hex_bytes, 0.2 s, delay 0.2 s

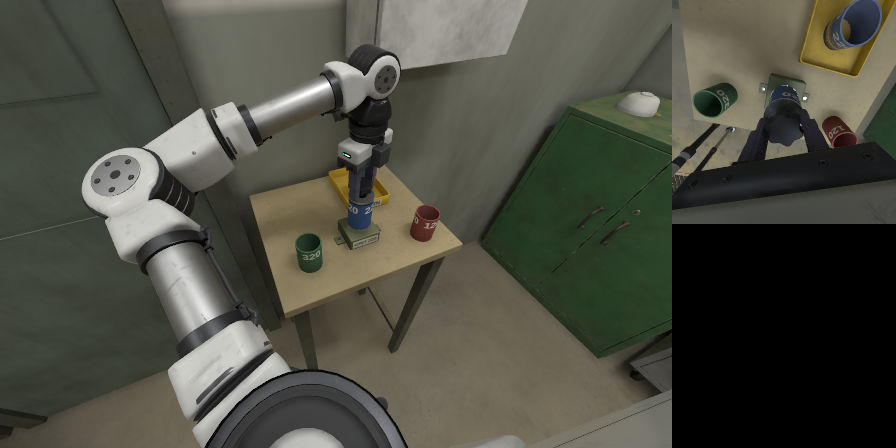R 56 348 440, 0 100 0, 66 0 76, 42. Camera 499, 0 72 69, 100 0 0

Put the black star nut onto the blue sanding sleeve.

8018058017F9805D63B64
